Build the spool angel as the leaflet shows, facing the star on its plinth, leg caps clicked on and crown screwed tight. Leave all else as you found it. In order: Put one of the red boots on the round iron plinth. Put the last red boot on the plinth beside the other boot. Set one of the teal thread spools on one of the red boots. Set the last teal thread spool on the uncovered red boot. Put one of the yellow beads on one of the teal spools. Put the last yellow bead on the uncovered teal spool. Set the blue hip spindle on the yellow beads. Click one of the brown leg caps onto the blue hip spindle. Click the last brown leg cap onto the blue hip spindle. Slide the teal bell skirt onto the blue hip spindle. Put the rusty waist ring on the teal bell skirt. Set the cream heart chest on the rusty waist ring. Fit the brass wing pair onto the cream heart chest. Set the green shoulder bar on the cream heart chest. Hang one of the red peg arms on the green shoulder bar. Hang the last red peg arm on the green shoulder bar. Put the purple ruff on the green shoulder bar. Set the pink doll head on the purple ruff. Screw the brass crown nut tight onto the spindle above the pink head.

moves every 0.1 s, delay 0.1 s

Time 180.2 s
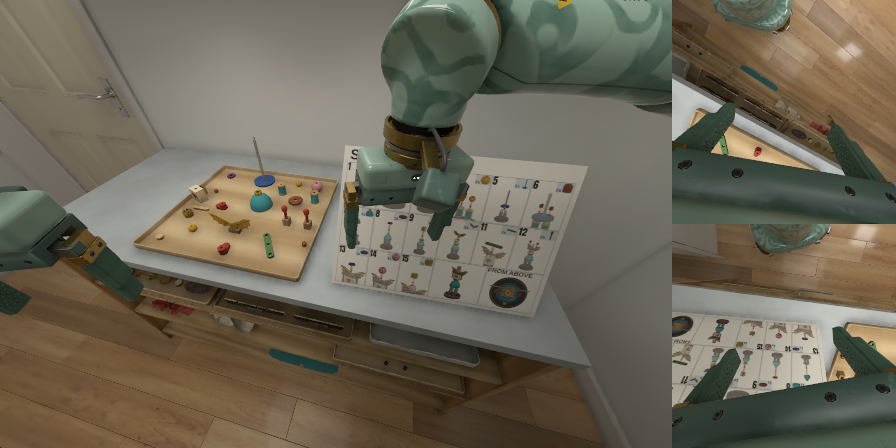C544 R522561305500600500401500487110e594512300 L429561282500600501401500486110e373511235 E493544

hold
R502493504500503500500
R506483512500509500500 L500500499
R512474521500515500500
R517468529500519500500
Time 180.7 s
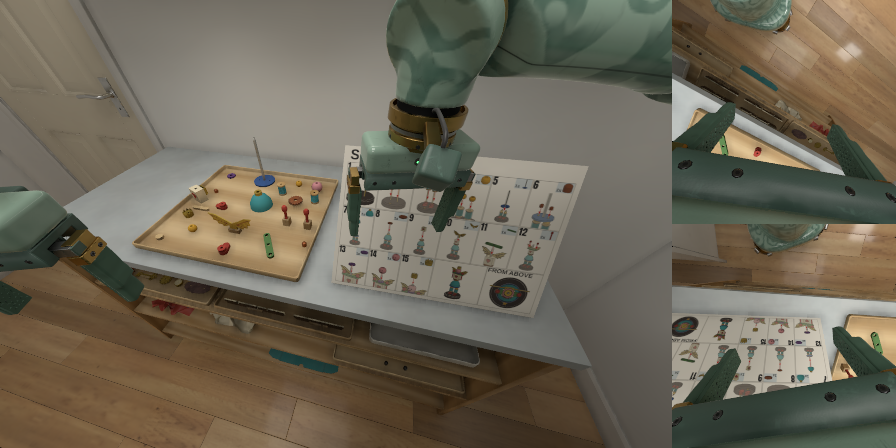C544 R523557308500600500400500495110e595511299 L429561282500600500401500486110e373511235 E493544

R521468535500522500500
R525472539500522500500
R528478541500521499500
R530483542501520499500
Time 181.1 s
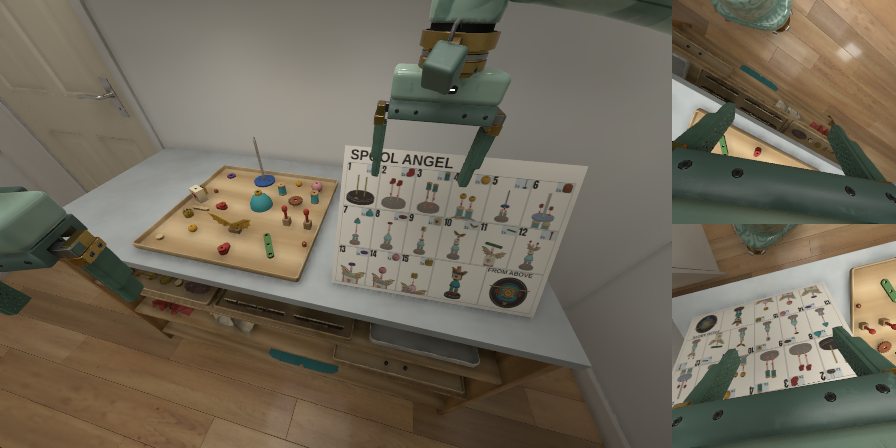C544 R532544323499600500403499525110e598506295 L429561282500600500401500486110e373511235 E493544

R532489542501520499500 L500499500
R534494542501519499500
R535498543500518499500
R534499542500516500500
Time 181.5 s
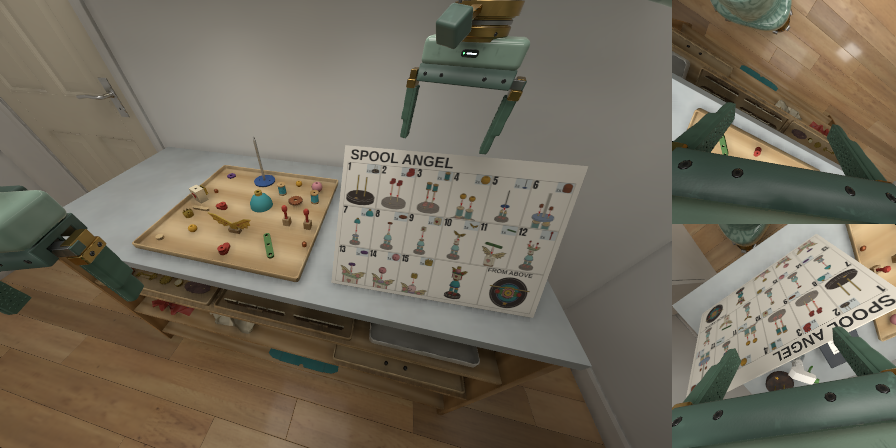C544 R545540340500600500414500551110e598504293 L429561282500600500401500486110e373511235 E493544

R529500537501514500500
R524500529501512499500
R516500518501508499500
R507500508
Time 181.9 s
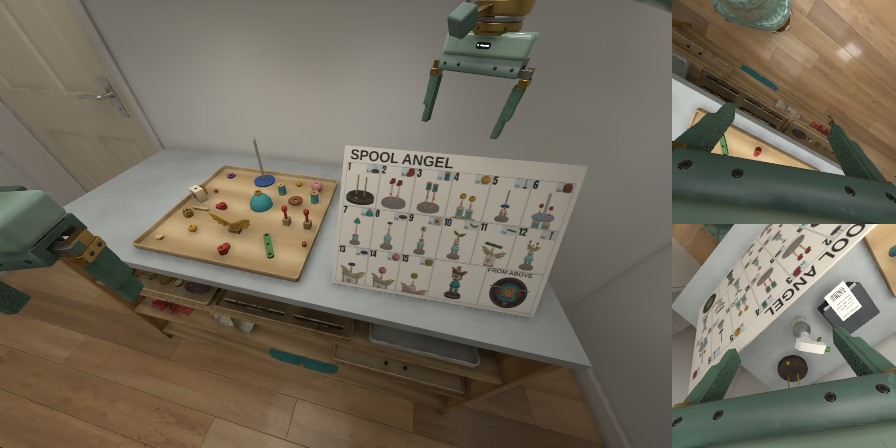C544 R557540354499600500425500567110e595504295 L429561282500600500401500486110e373511235 E493544

hold
hold
hold
R500500500 L500499499
Re499499501 L500496499e500498500
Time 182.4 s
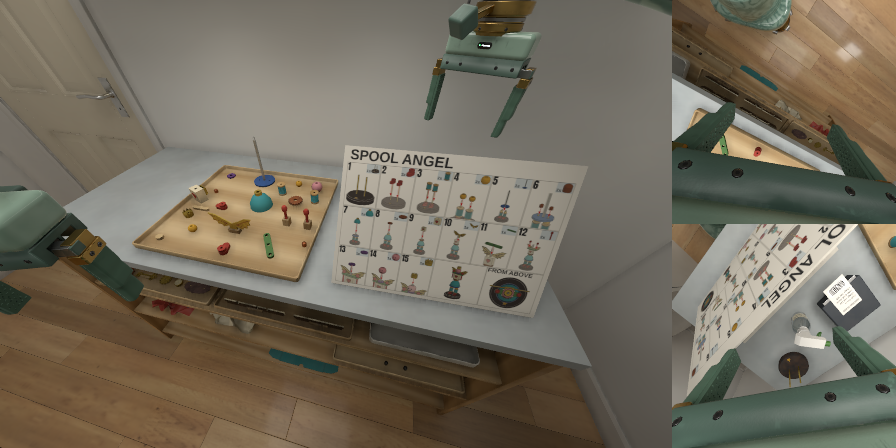C544 R558540356500600500426500567110e594504296 L429561282500600500401500486110e373511235 E493544

R500501500e500497500 L500491499e500495500
Re501495500 L500487499e500491500
R500501499e501494500 L501484499501500500500e500487499
Re501492499 L500483499e501484498
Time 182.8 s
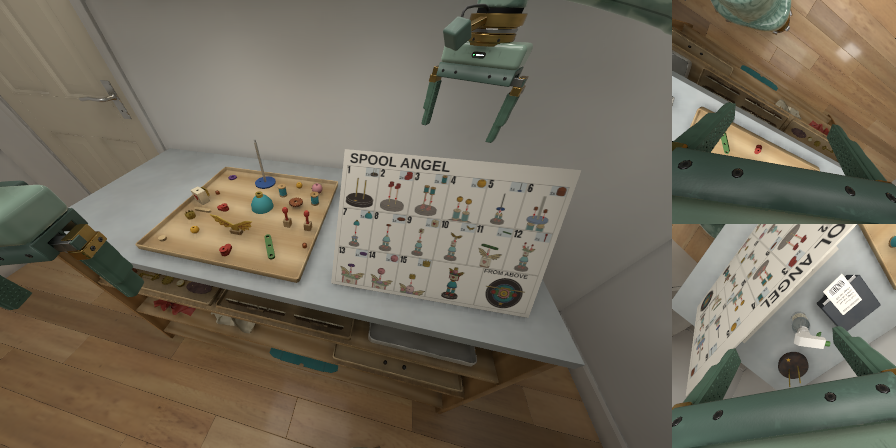C544 R557543358500600500426500567110e594507297 L429560283500600500401500486110e373513237 E493544

Re501491499 L500481499e501482498
Re501490499 L500479499e502481498
R500500499500500500500e501491499 L500479499e502481498
Re501491499 L500479500e502481498
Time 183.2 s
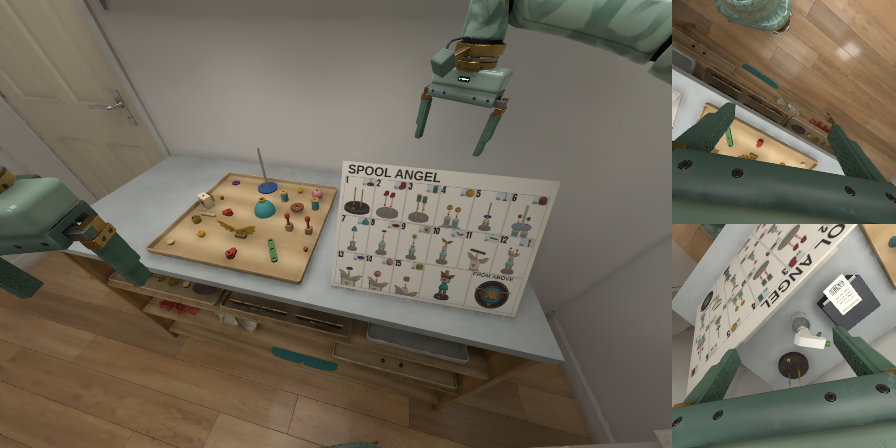C544 R557552361500600500426500567110e594511300 L429561287500600501401500486110e373514240 E493544

R500499499e501490498 L500480500e502480499
Re500490498 L500482500e502482499
R500499499e500492499 L500484500e501484499
Re500494499 L500487500e501488500
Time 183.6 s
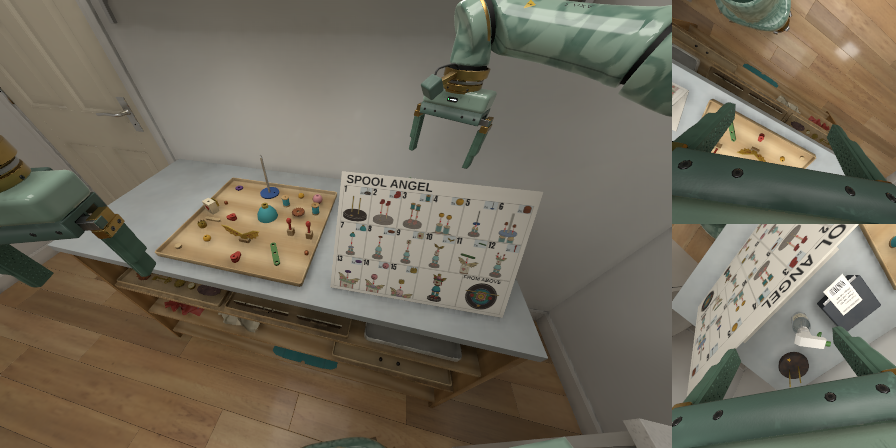C544 R556560364500600500426500567110e594515303 L428561290500600501401500486110e373514242 E493544

R500498500 L500490500e501491500
L500495500
hold
hold
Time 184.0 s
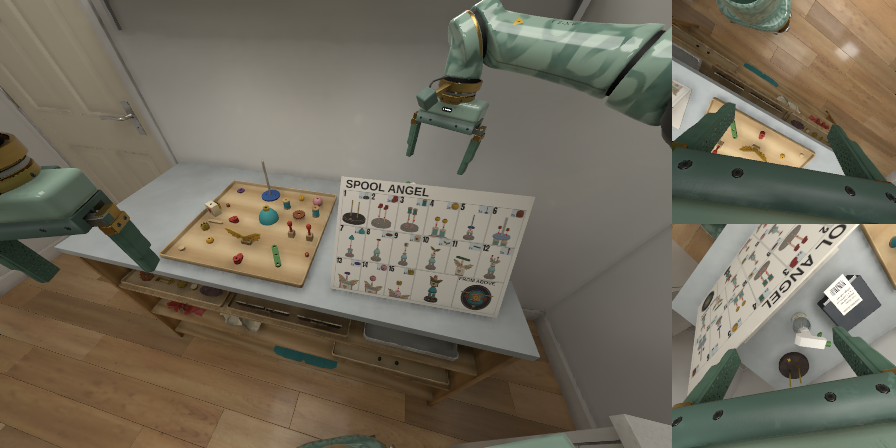C544 R556564366500600500426500568110e594517304 L428561292500600501401500486110e373514244 E493544

hold
hold
hold
R499492496 L500499499499500500500
R497487491500500500460
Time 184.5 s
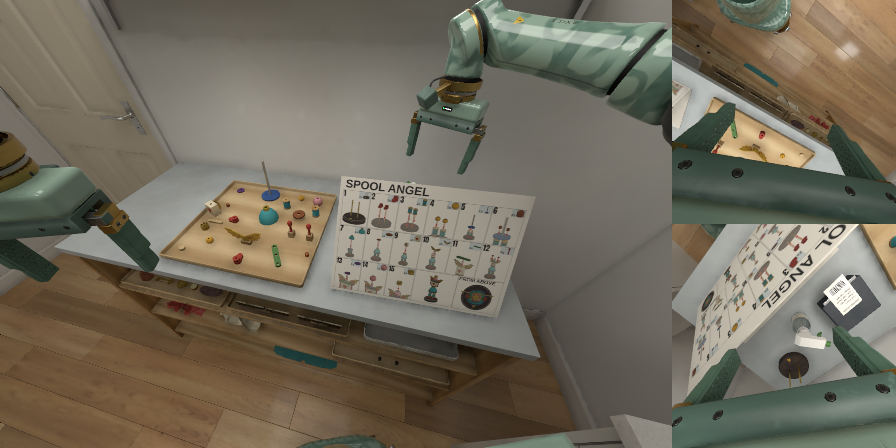C544 R556563366500600500426500567110e594517304 L428561292500600501401500486110e373514243 E493544

R493487479500500500460
R490491468500500500460
R488494463500500500464
R488496463
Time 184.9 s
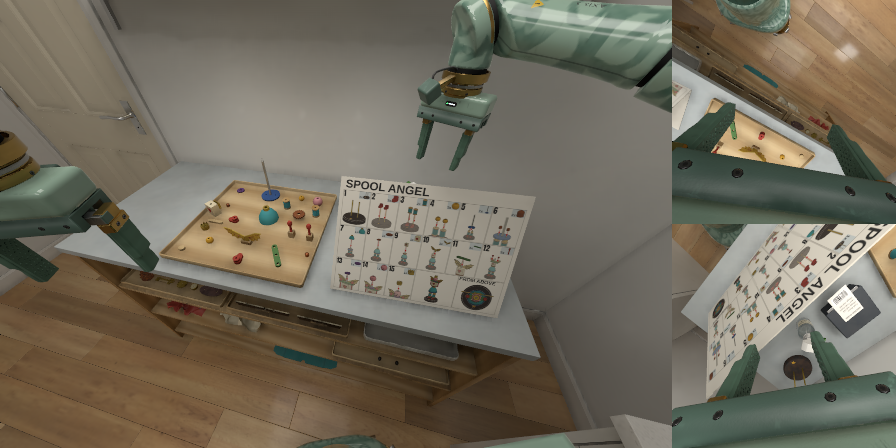C544 R553559356500600500426500567047e598514301 L428561292500600500401500486110e373514244 E493544

R490498469
R492499476
R496500487
hold
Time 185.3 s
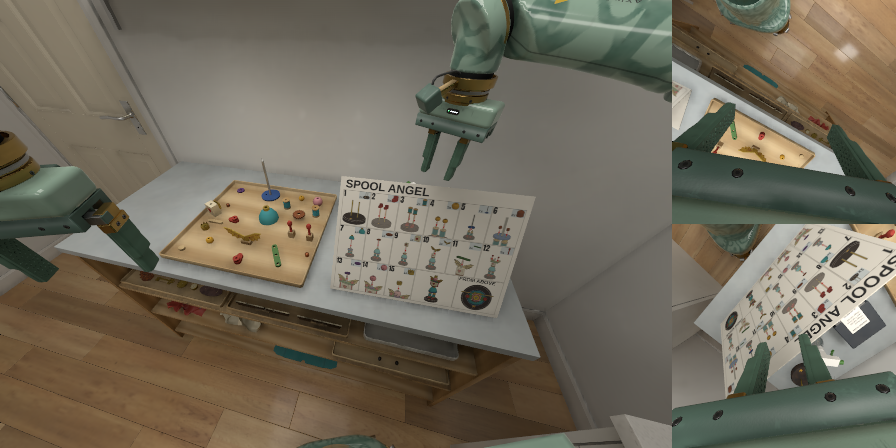C544 R549559345500600501426500567036e603514298 L428561292500600500401500486110e373514244 E493544

hold
R500499499
R500499499
B502500506
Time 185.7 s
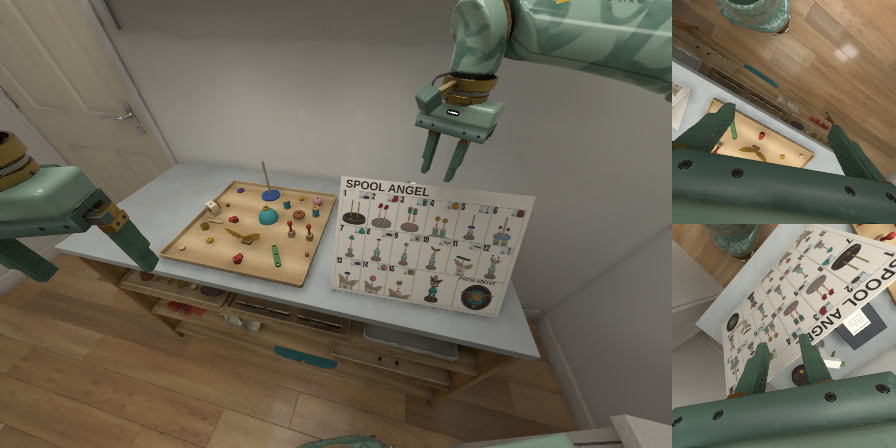C544 R549558344500600500426500567036e604514297 L428561292500600500401500486110e373514244 E493544

B505499516
B509499528
B513499539
B517499550
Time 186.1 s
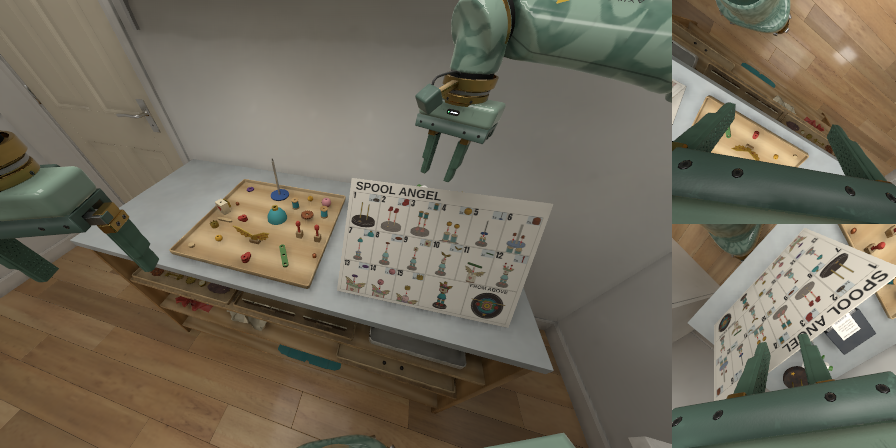C544 R549558344500600500426500567036e605514295 L428561292500600500401500486110e374514245 E493544

B519499559
B521499567
B524499573
B526498579
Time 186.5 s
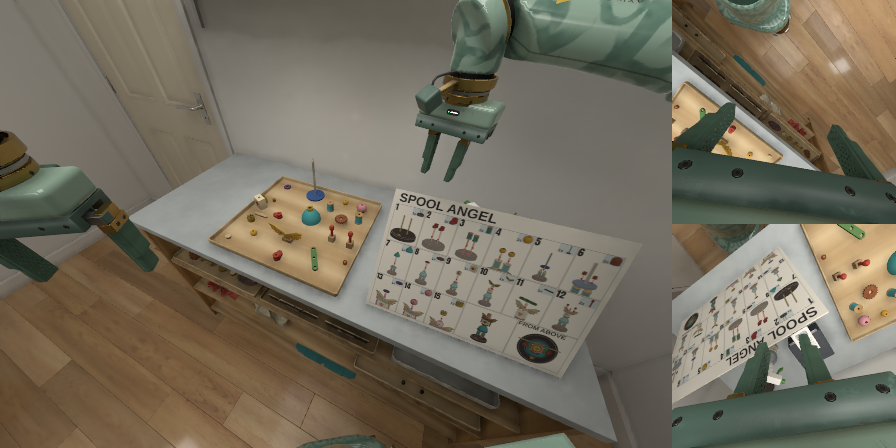C544 R549559344500600500426500567036e606514293 L428561292500600500401500486110e374514246 E493544

B527499582
B527499582
B527499582
B525499579
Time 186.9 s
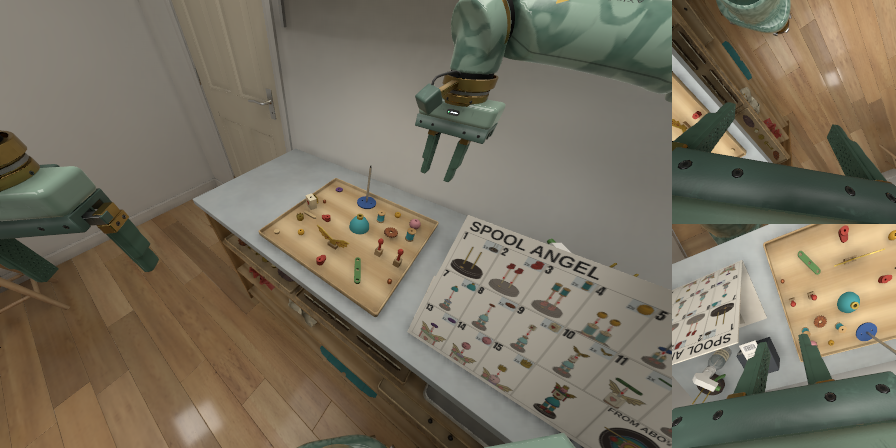C544 R549559344500600500426500567036e606514293 L428561292500600500401500486110e374514246 E493544

B524499575
B523499569
B520498562
B517499553
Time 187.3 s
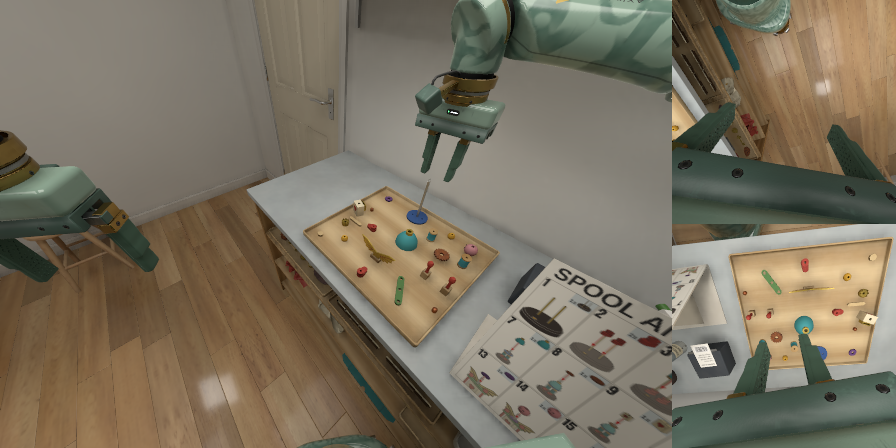C544 R549558344500600500426500567036e606514294 L428561292500600500401500486110e374514245 E493544

B514499543
B511499532
B507499521
hold
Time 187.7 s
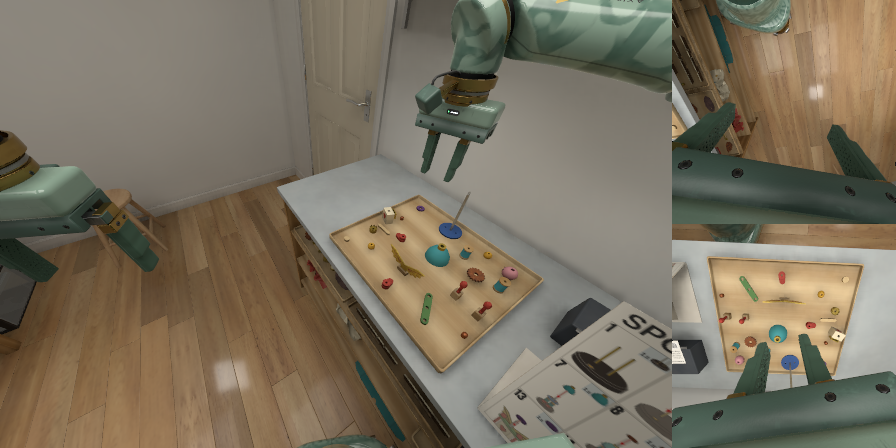C544 R549558344500600500426500567036e605514296 L428561292501600500401501486110e374514244 E493544

hold
hold
B500500501 E492501
E469503
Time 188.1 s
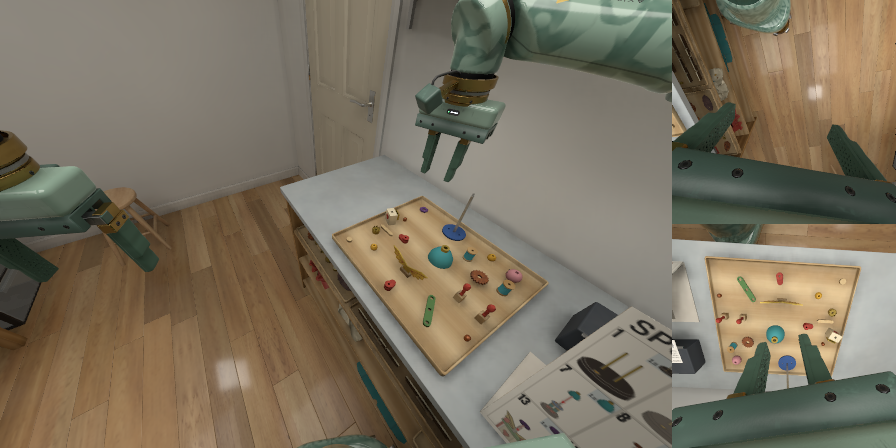C544 R549558344500600500426500567036e604514298 L428561292500600500401500486110e373514244 E493544

E436506
E403508
E378510
E369511
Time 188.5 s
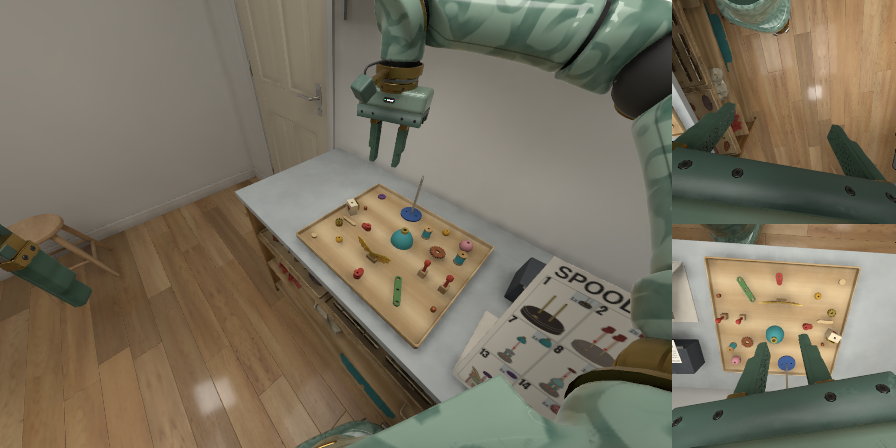C545 R517558353500600500411500546036e582514322 L414561270500600500408500461110e374513210 E478545

E376511
E400509
E436506
hold
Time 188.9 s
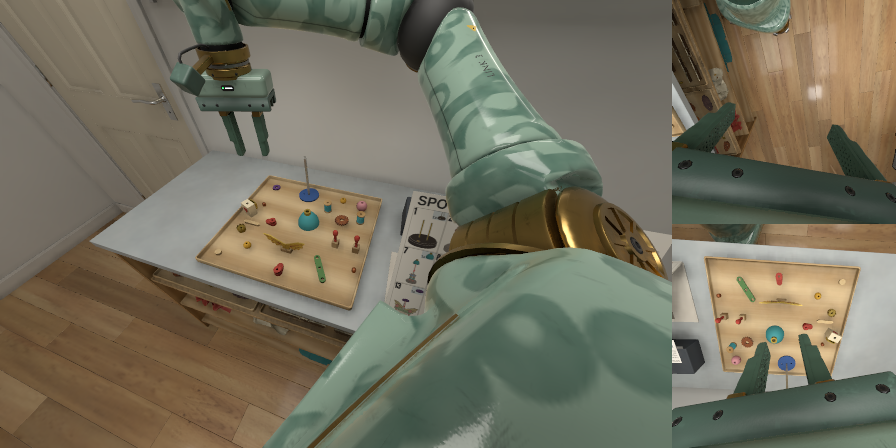C548 R457557346500600500400500498036e529513349 L406560224500600500438500422110e399512151 E449548

hold
hold
hold
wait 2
R501512496500501500500
